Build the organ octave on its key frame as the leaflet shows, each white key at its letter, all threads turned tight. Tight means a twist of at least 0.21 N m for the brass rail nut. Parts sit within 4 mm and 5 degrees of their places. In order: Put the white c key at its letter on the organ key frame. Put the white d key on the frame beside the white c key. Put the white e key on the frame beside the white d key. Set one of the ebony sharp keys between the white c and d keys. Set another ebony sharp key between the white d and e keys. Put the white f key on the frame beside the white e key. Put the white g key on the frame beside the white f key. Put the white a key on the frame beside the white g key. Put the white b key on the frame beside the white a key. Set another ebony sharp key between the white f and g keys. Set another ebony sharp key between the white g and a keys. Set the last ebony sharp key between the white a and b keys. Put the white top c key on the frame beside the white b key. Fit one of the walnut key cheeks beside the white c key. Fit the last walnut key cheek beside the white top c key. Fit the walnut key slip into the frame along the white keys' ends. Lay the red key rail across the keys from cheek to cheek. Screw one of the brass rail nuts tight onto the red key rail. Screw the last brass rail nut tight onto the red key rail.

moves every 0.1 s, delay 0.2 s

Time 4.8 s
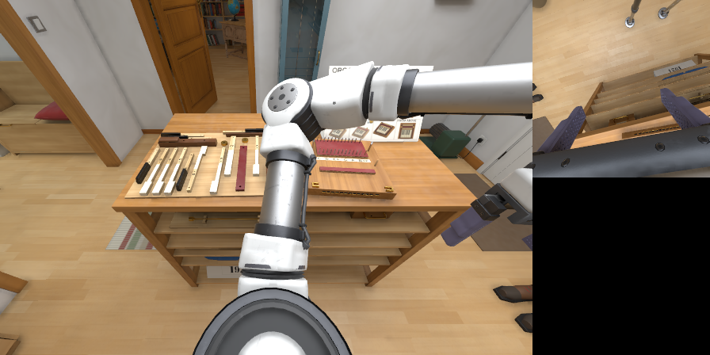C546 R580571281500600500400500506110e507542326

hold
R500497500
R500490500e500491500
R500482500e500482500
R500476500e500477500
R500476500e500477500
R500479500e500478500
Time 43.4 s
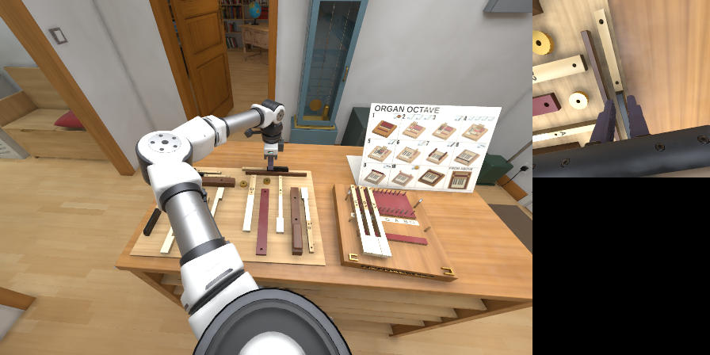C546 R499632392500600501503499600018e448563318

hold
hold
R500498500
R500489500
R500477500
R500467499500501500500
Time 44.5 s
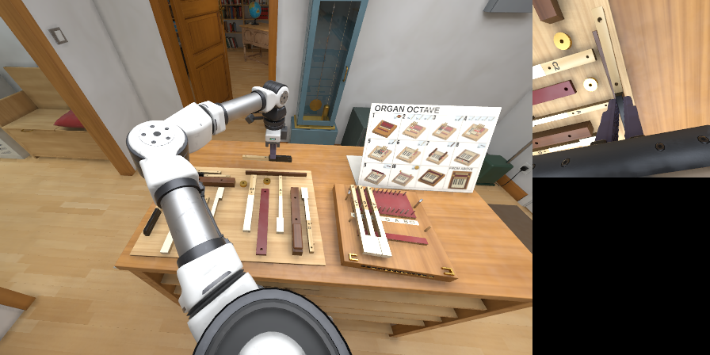C546 R503616389500600501511499599009e448556317

R548496459499533500500
R550499458500534500500
R550500457500535500500
R550500457499535500500
R550500457499534500500
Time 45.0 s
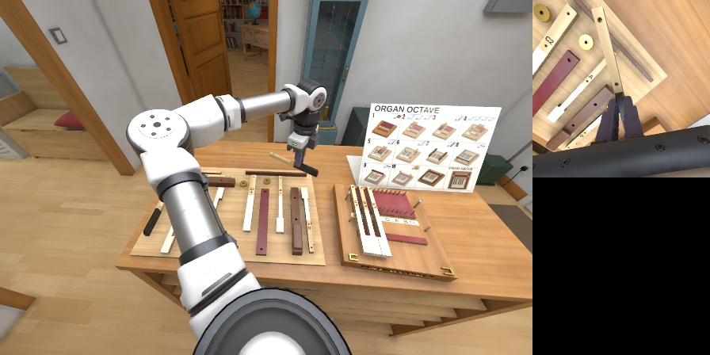C546 R526611370500600501561499579009e451551317

R550500457500534499500
R550500457500534499500
R549500458499534500500
R547502459499533500500e535507515
R543504463500530500500e534507513
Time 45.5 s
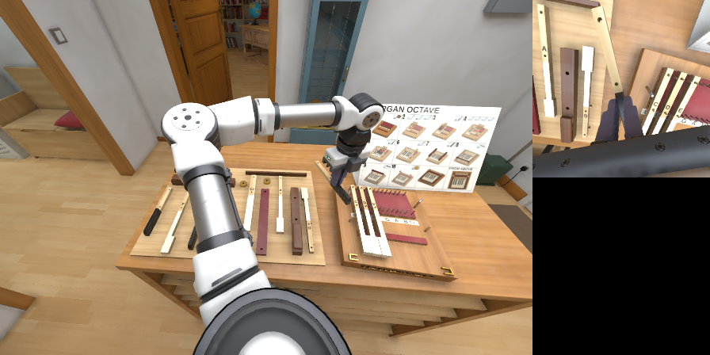C546 R552611347500600501596500528009e462551323

R531506473500521500500e527507510
R519507483500513500500
R510507491499507499500
R506505496500504499500
hold
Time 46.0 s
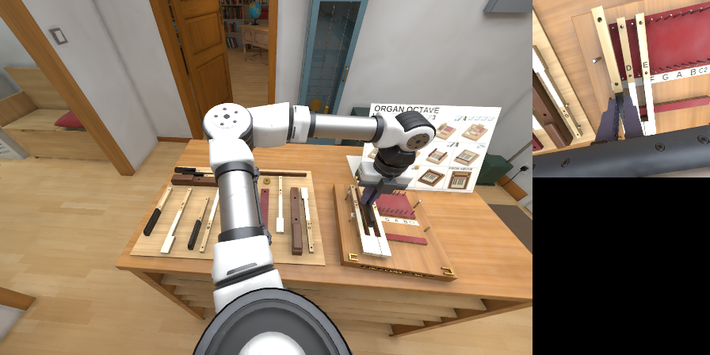C546 R569614333500600501599500488009e478554329

hold
hold
R500507499
R500513499
R500514499
R500510500
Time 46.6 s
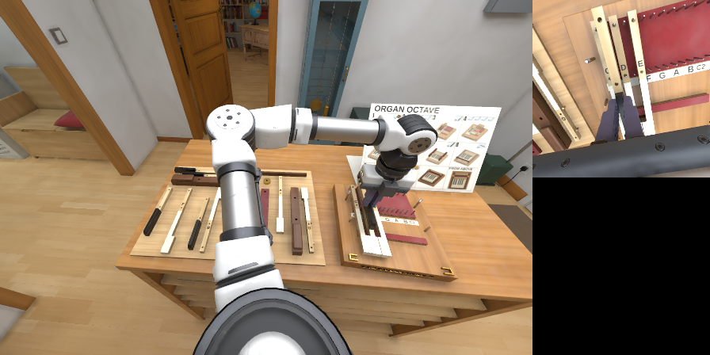C546 R570616332501600501599500486009e479555330

R500509500
R500510500
R500511500
R500511500
R500507500
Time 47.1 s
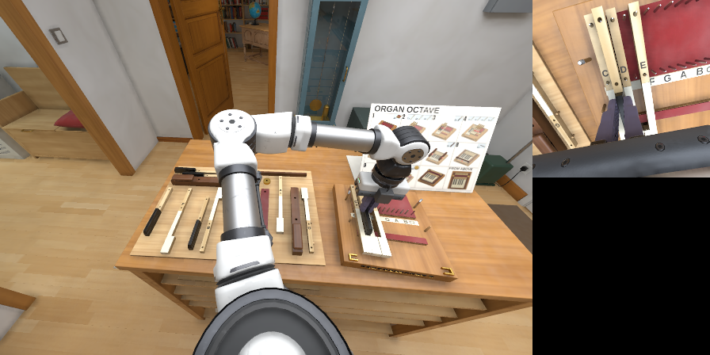C546 R570622332500600501599500486009e479558330

hold
hold
R500500500500500500510
R500500500500500500507
hold
hold
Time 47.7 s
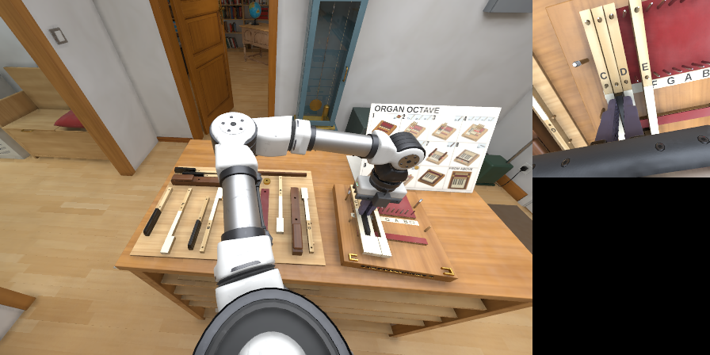C546 R570625332501600501599500486009e479559331

R500498500
R500489500
R498480500500500500504
R489476500
R477479500500499500500
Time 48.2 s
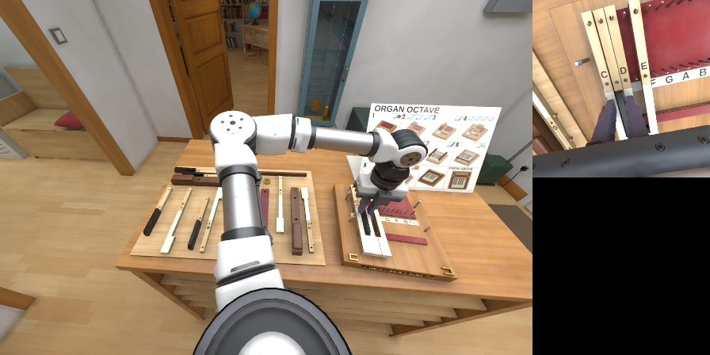C546 R570622332500600501599500486016e479559330

R461486499
R448494498499499500500
R441499497499499500500
R439500497500499500500e442505471
R438500497500499501500e443508467
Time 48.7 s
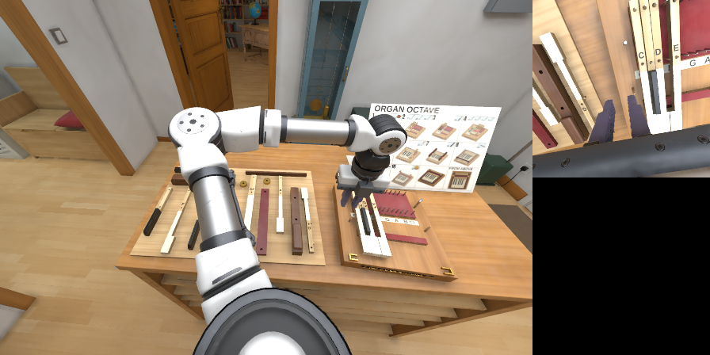C546 R551614331501600500599499488020e464554325

R438500498500498501500
R438500498
R438500498
R439500498499499500500
R439500498500498500500
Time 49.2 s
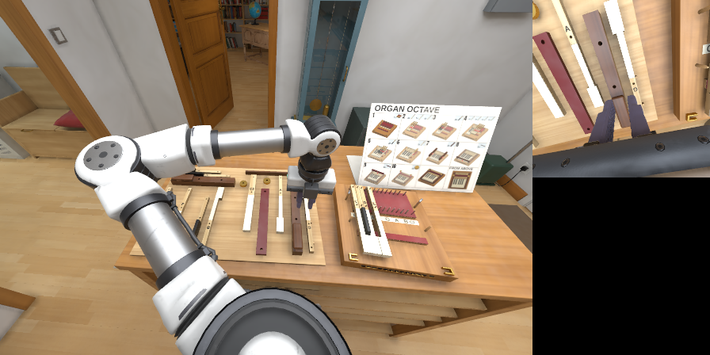C546 R519614330500600501599500490020e435557306

R438500497e465514446
R438500497500499501500e471514447
R439500498
R439501498500498501500
R438500498
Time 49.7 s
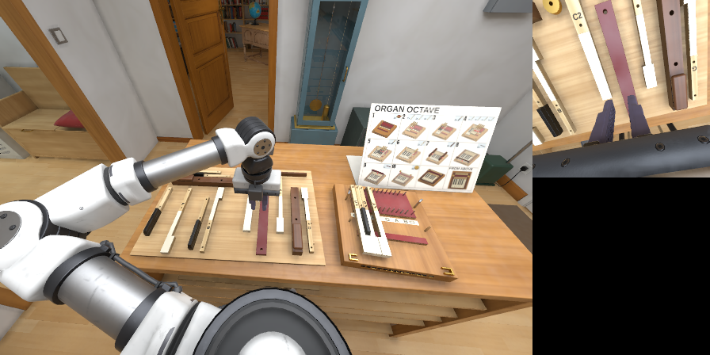C546 R490614329501600501600499492020e414564278

R438500498
R440502498500499501500
R443506498
R451515499500499500500
R462523499499499500500
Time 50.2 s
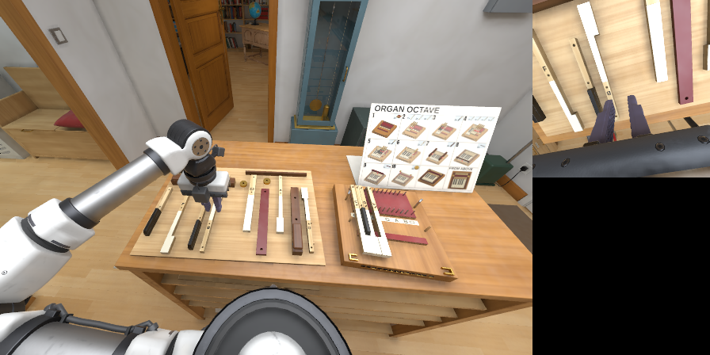C546 R458615328500600501600500494020e407569253

R477526500e499517491
R490523500
R498514500
R500505500
hold
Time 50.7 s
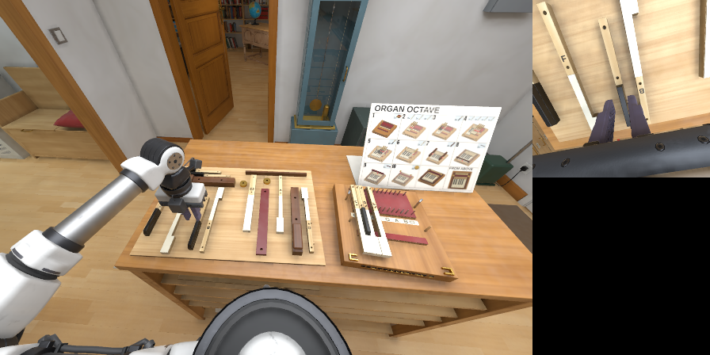C546 R441626327500600500600500495020e406577244

hold
R500509500
R500517500501499500500
R500521499
R500518499500500500480
R500511500
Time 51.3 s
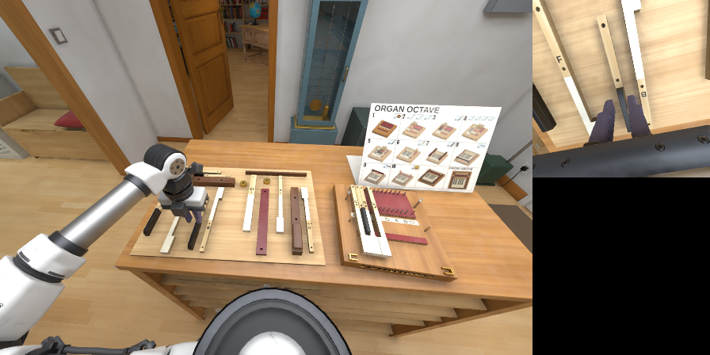C546 R441630327500600501600500496020e406579243

hold
hold
R500499500
R500490500
R500479500
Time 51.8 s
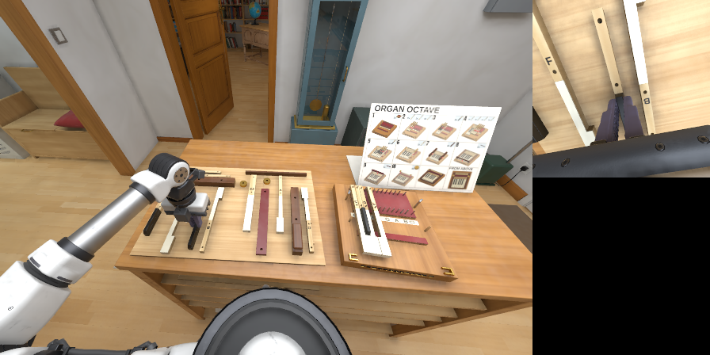C546 R441635327500600501600500496009e406582243

R500469500
R502465500
R511464500
R522466500
R537474501
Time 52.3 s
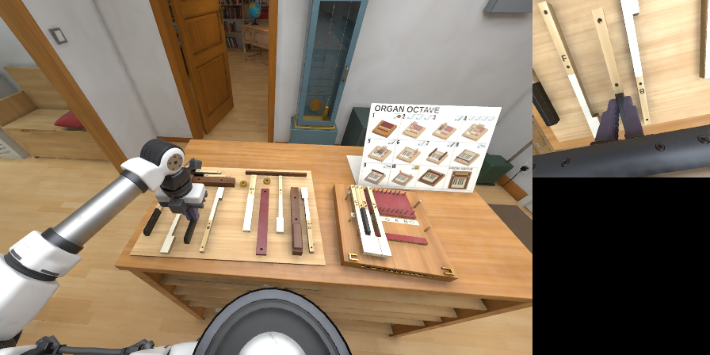C546 R441623327500600501600500496009e406576243

R549485501500501500500e503489529
R557494502
R560498502500502500500
R562500502
R562500502500501499500
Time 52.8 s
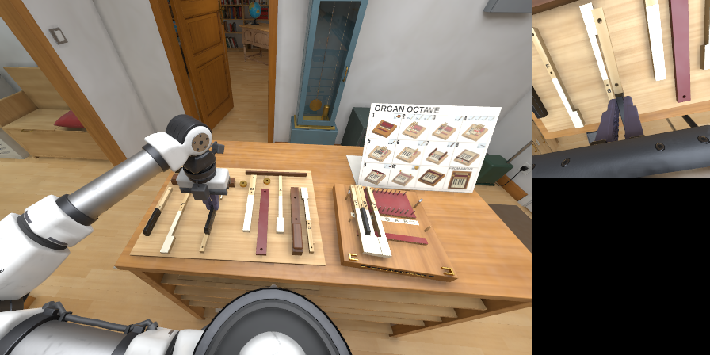C546 R461612327499600501600501495009e408568255

R562500502500501499500
R561500502500502499500
R562500502
R562500502500501499500e534491554
R562500502
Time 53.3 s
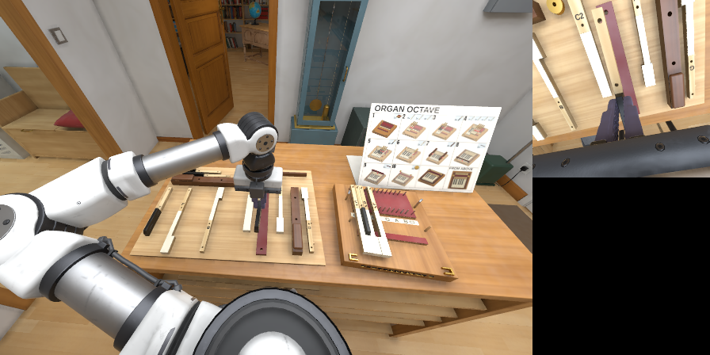C546 R494612329499600501600501492009e417560281

R561501502500501499500
R561500502500502500500
R561500502
R562500502500501499500
R562500502500501499500
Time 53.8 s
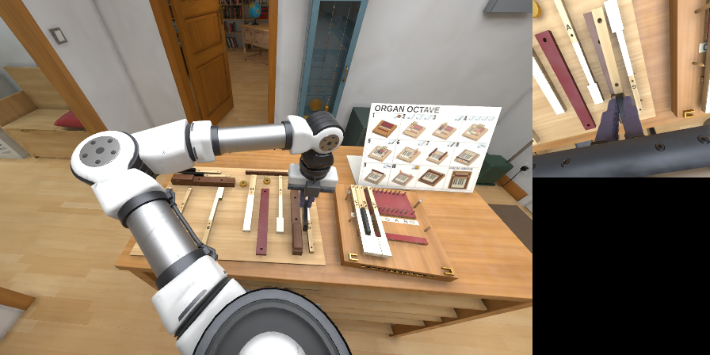C546 R526612330500600500599500490009e438554308

R562500502500502499500e559499530
R561500502e558501525
R558502502501501500500e556502520
R552504503501501500500e551501514
R538507502e536503509
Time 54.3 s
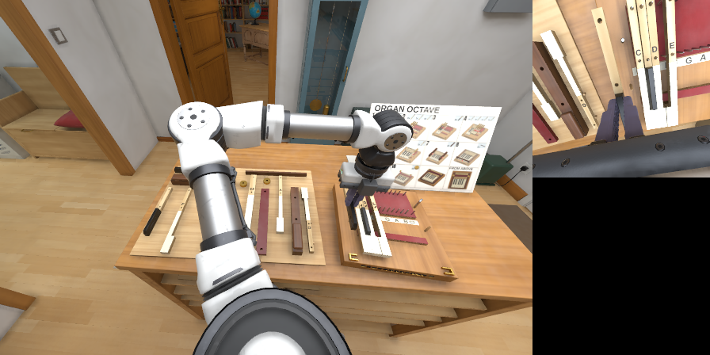C546 R558612330500600500599500488009e468551325

R523508502
R511506501
R505504501
R502502500
hold
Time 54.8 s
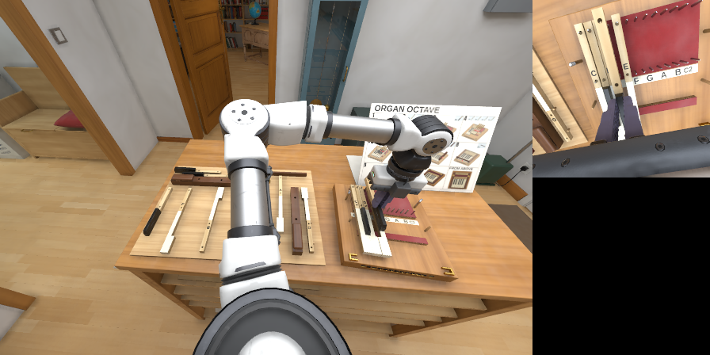C546 R576615331500600500599500487009e486553330

R500500500500501500500
hold
hold
R500506500
R500512500
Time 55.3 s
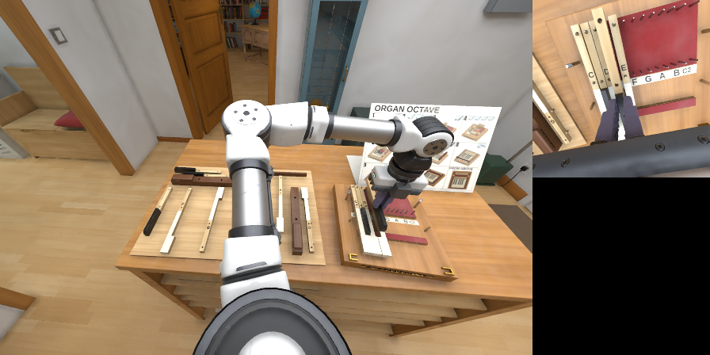C546 R577615331500600501599500486009e486553330

R500513500
R500510500
R500510499
R499511499
R500511500
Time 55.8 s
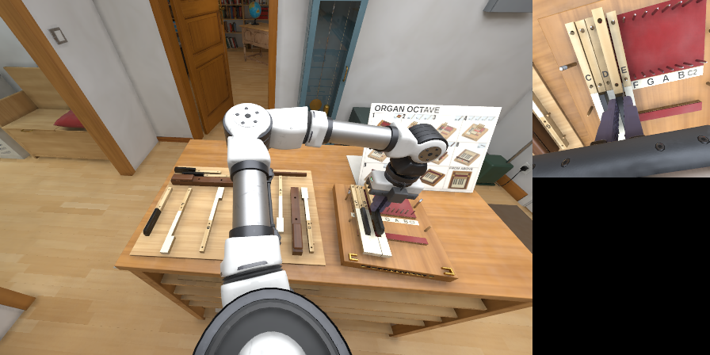C546 R577620331500600501599500486009e486555331

R500510500
R500507500
hold
hold
R500501500500500500510
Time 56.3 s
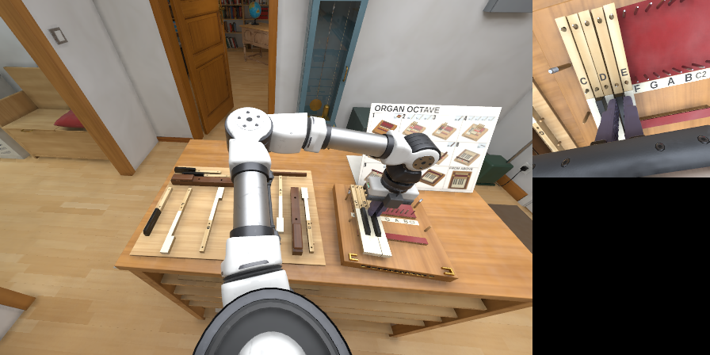C546 R577625331500600501599500486009e486557331

R500501500500500500507
hold
hold
R500494500
R500484500
R494477501500499500505
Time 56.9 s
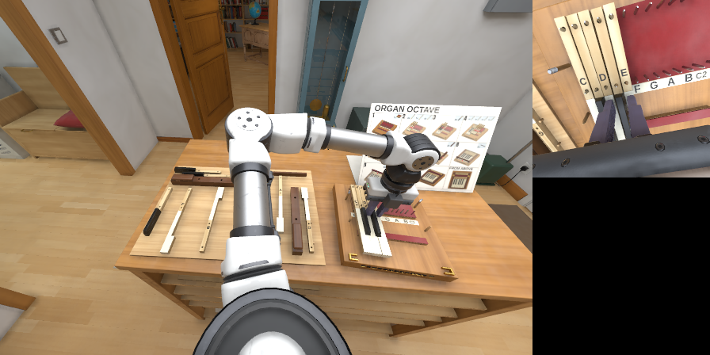C546 R577625331500600500599500486016e486557331

R484475501
R470481502
R455489502
R445496502500499500500
R440499502e441504480
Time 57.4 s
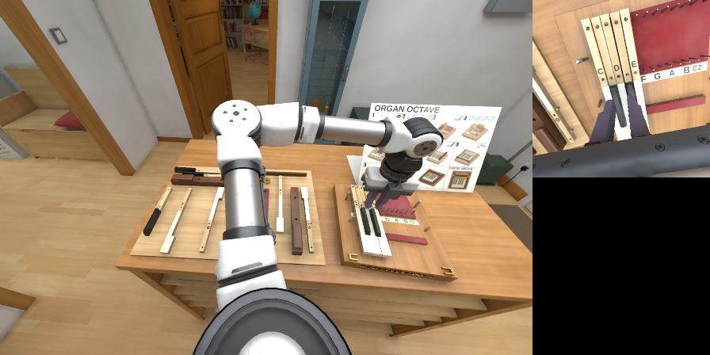C546 R570615331500600501599500487021e479552329

R439500503500499500500
R438500503499498500500
R438500503
R438500503500499501500
R439500503500499501500
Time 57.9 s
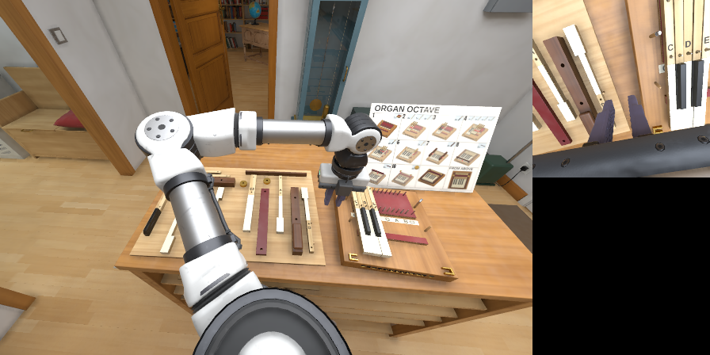C546 R540614333501600501599499489021e450553317

R439500503
R439500502500499500500e459512454
R438500502500498500500e463513452
R439500503e469512453
R439500503500499501500e474511454
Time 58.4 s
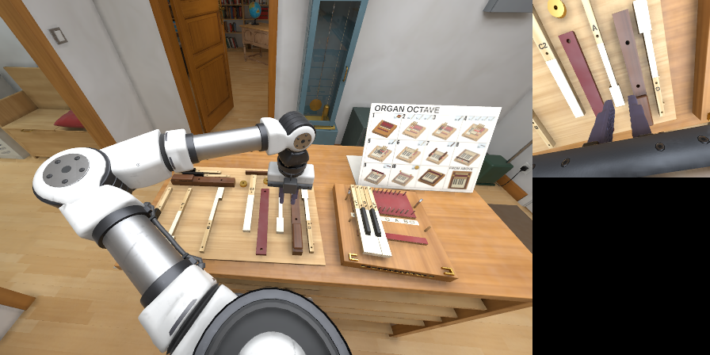C546 R511614334501600501599500490021e425557295

R439500503500499501500
R438500503
R438500504500499501500
R439500503500498501500
R439501503
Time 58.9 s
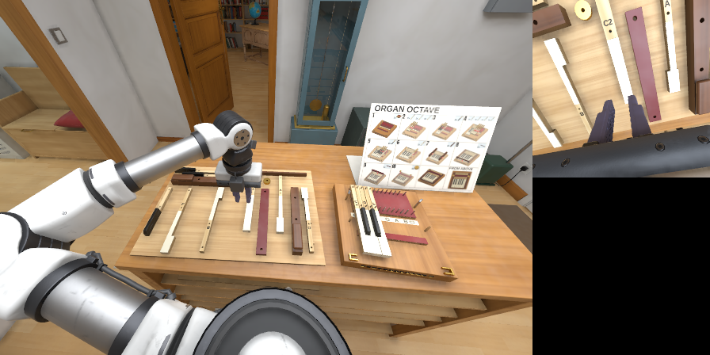C546 R475614335501600501600499492021e412564270

R439500503
R439501503500499501500
R441503503
R447510503500499500500
R456520502500499500500
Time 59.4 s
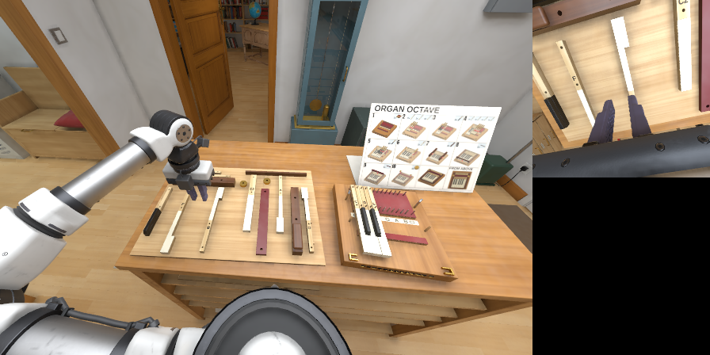C546 R443614337500600501600500495021e408567254

R470525502
R484526501
R494519501
R499509500
R500502500
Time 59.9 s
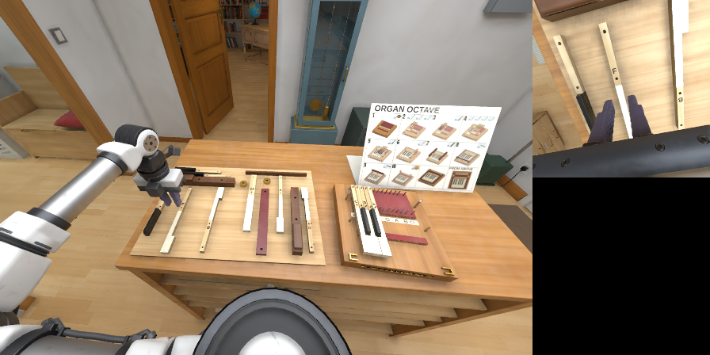C546 R423624338500600500600500496021e407573249

hold
hold
R501511500
R501521500e499515498
R500525500
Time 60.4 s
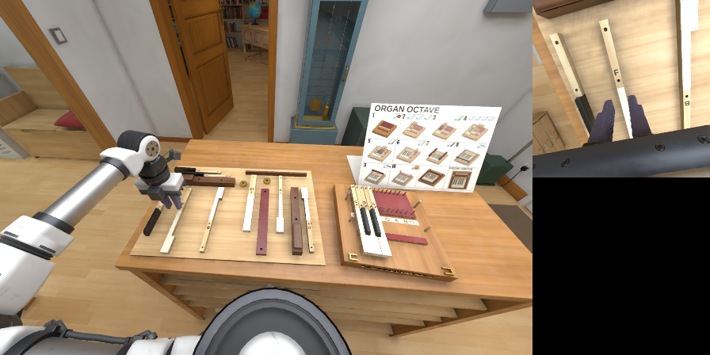C546 R423626338500600501600500496021e407574248

R500522500500500500479
R500513500
hold
R500501500
hold
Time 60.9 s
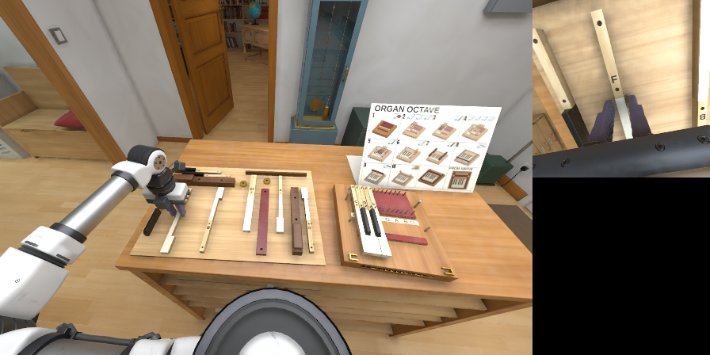C546 R423636338500600500600500496021e406580248

R500500500
R500498500
R500489500
R500477500
R501467500
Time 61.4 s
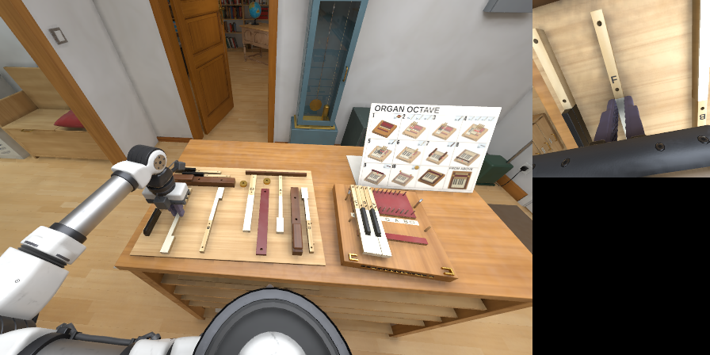C546 R423636338500600500600500496011e406580248

R504462500
R514462499
R527465499
R544476498
R557488498500501500500
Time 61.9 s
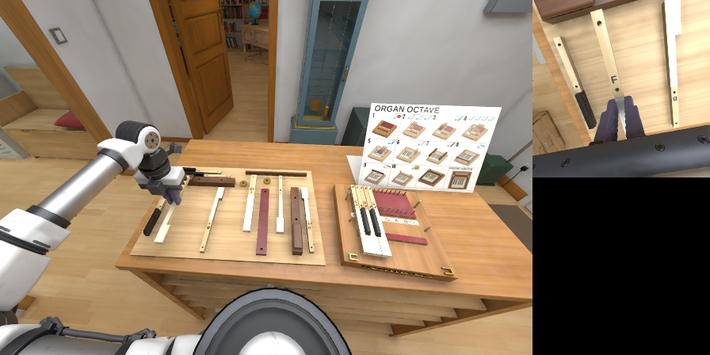C546 R427618337500600501600500496011e407571249

R563497497
R565500497500502499500
R566500497e506496532
R566500497e509494537
R566500497500501500500e513492542
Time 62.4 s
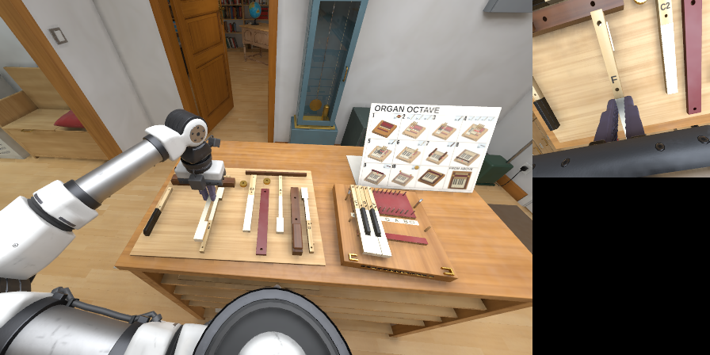C546 R457614336500600501600500494011e409565258

R565500497
R565500497500502499500
R565500497
R566500497
R566500498500501500500
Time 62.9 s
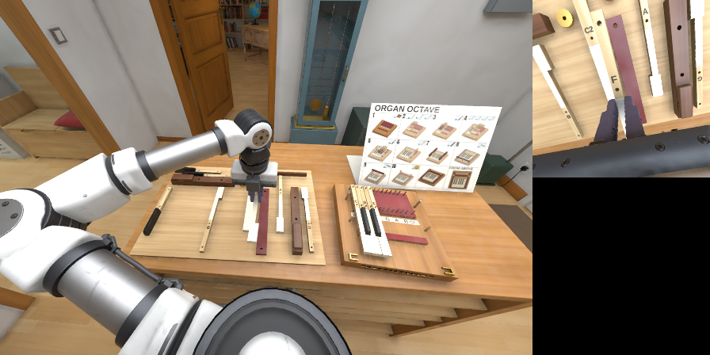C546 R492613335500600501600500492011e416560280

R566500497500502500500
R565500497
R565500498500501499500e549496545
R565500498500501499500
R565500498500502499500
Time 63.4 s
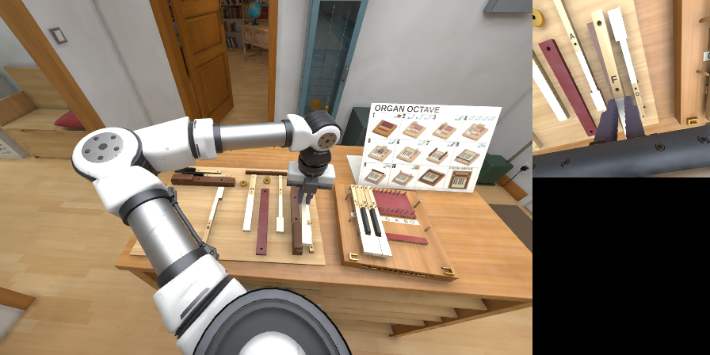C546 R522613334499600501599501490011e436553306

R566500497
R566500497500501500500
R565500498500501500500
R562501498
R557503498500501499500
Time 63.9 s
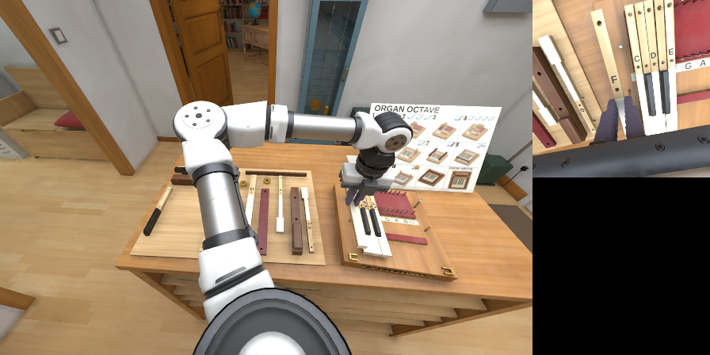C546 R560614332500600500599500488011e467551325

R541506499
R525508500501501499500
R512507500
R506505500
R503502501
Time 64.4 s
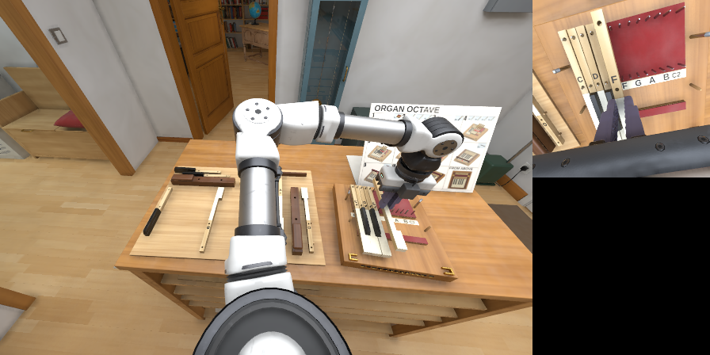C546 R582616331500600501599500486011e491552330

R501501501
hold
hold
R500506499
R500512499
R500513499
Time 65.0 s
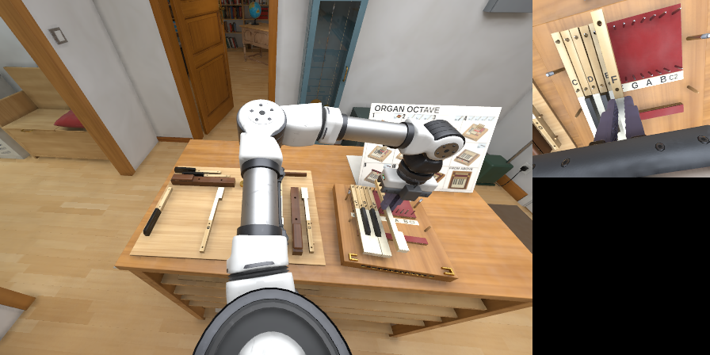C546 R584617331501600501599499486011e493553331

R500510500
R500508500
R500508500
R500508500
R500508500
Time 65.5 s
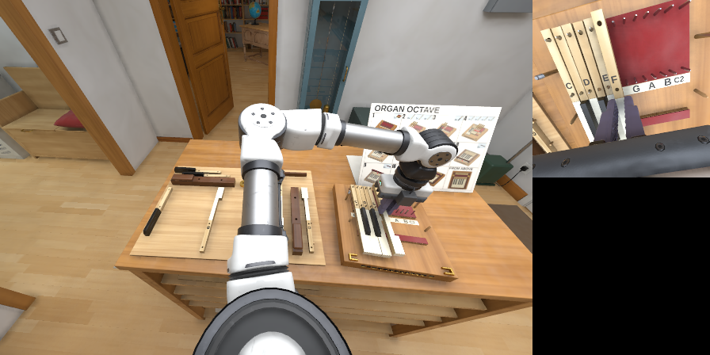C546 R584623331501600501599499486011e493556332

hold
hold
hold
R500500500500500500510
R500500500500500500506
hold
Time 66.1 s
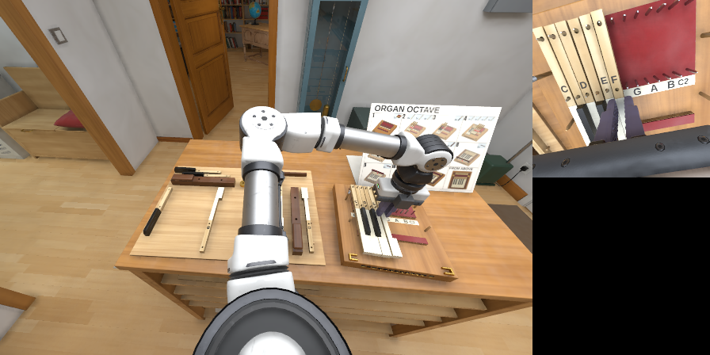C546 R584626331501600501599499486011e493557332

hold
hold
hold
R500495500e500501500
R500485500e499497499
R497476500500504500504
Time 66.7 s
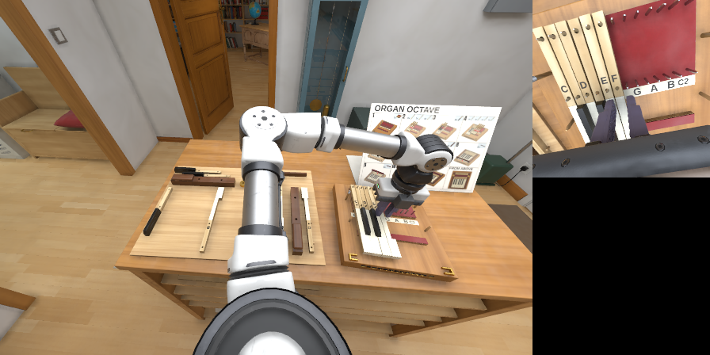C546 R584626331501600501599499486017e493557332

R492473501500511500500
R485479501500522501500
R479489502500534501500
R474496502500542500500
R472499503500545500500
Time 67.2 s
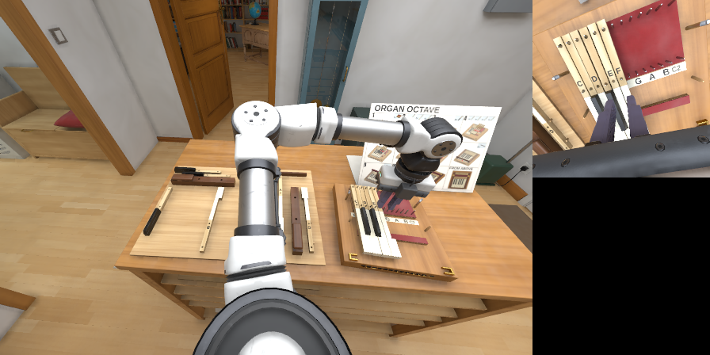C546 R581615331501600501595500470021e490554331

R471500502500546500500
R471500502500546501500
R471500502500546501500
R471500503500547501500
R471501502499547500500
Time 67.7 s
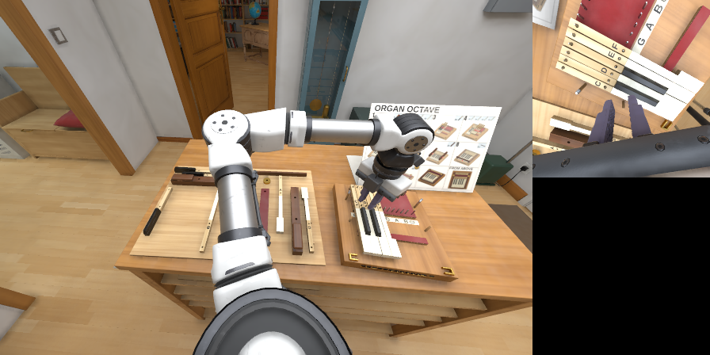C546 R566614332501600501546501411021e475558330

R471500502500546500500e474518494
R471500503500546500500e474515492
R471500503500546501500e475513491
R471500502500547501500
R472500502500547500500
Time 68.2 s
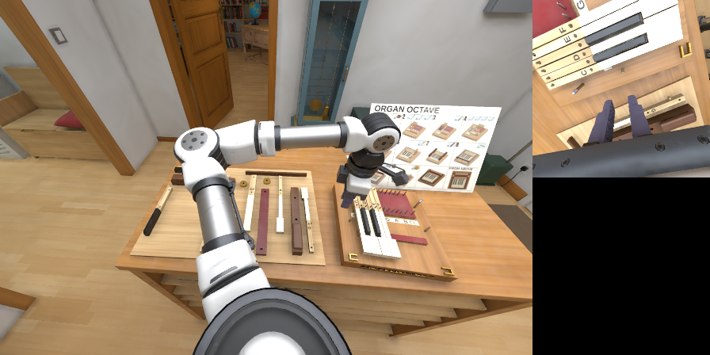C546 R551614334501600501465501406021e461566326

R471501502500546501500e475501486
R472502502500545501500e475494484
R474508502500542501500
R477520502500537500500
R483527502500528500500
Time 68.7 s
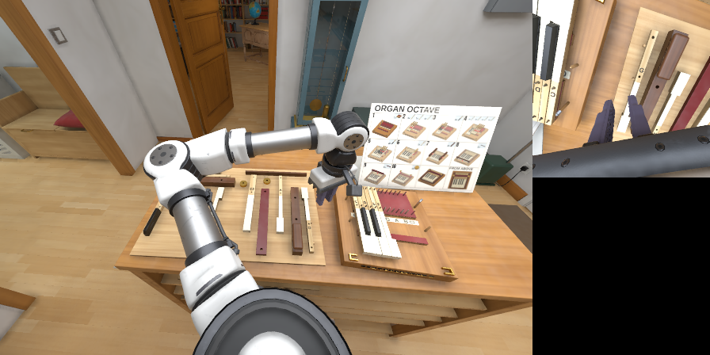C546 R536615335500600501407501463021e447569319

R491526501500515500500
R497519499500506500500
R500509499
hold
hold
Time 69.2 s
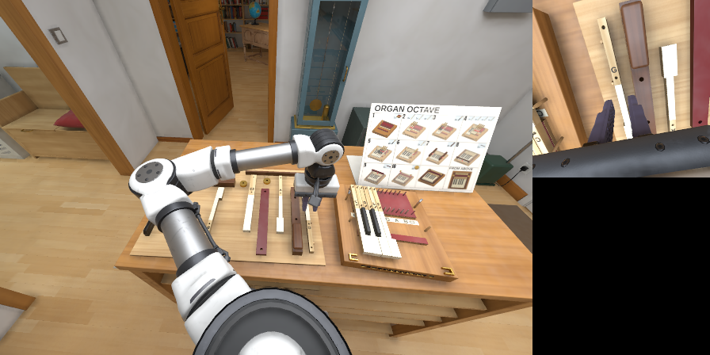C546 R529626335501600500400501504021e440577315

hold
R501507499
R502515498
R502520498
R502521499
R501519500
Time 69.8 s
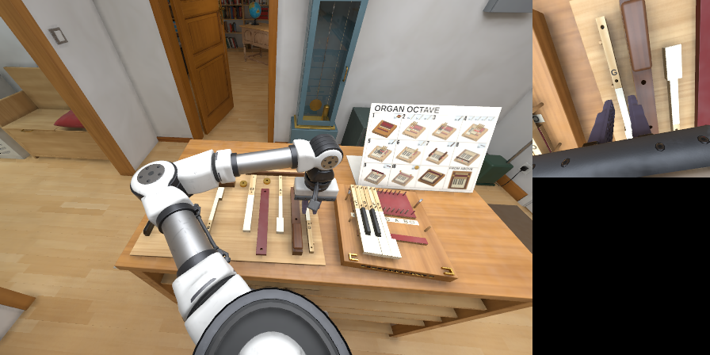C546 R529629335501600501400501504021e440579315

R500515500500499500479
R500509500
R500503500500500500500
hold
hold
